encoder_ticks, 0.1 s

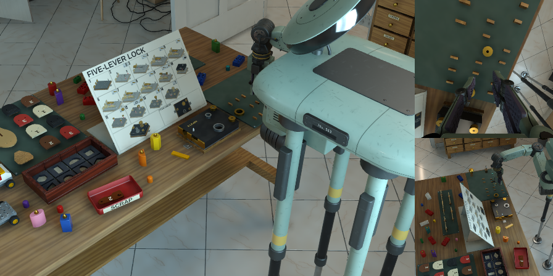R joints 100 99 -75 120 -74 98 95, 539 -251 881, 0 1 -100, -96 -29 0, 35. Torso joints 581. Base. Camera -488 1015 1960, 56 -54 -63, -70 -71 0
3187,3179,1194,3411,1207,3163,3129,35,581,0,0,2048

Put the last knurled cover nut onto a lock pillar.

3194,3158,1178,3353,1167,3172,2950,36,581,0,0,2048
